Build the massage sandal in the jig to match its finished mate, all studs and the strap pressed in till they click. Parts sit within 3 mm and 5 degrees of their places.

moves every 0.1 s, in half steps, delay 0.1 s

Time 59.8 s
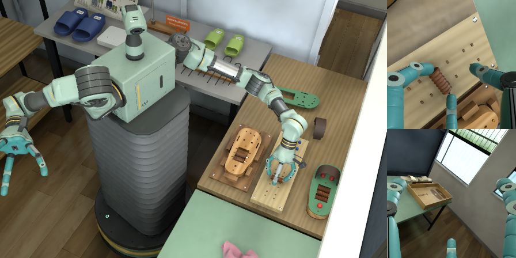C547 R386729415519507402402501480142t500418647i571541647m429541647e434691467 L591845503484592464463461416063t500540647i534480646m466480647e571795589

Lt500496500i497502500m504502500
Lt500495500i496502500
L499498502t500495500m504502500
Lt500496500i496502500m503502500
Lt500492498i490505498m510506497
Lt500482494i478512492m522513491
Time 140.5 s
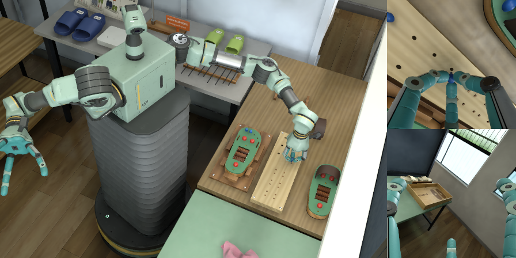C547 R386729414520507402402501480142t500418647i571541647m429541647e434691467 L609842530507600496576492435009t500512646i511494646m490494646e576778595

L454468542477500461500
L446472546476498460500
L439476551477500461500
L426478559481500466500
L415480569487500475500
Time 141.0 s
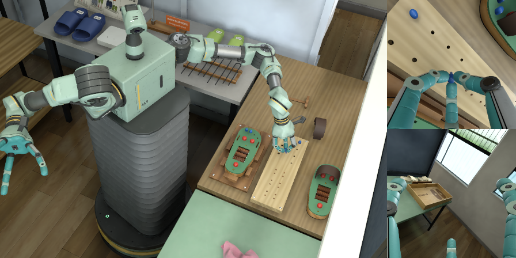C547 R386729415519507402402501481142t500418647i571541647m429541647e434691467 L599837540533593482570463439009t500512646i511494646m490494646e575780619

L408482576497500491500
L408488579504500505500
L417492573513500520500
L430498564519500534500
L442502553522500540500
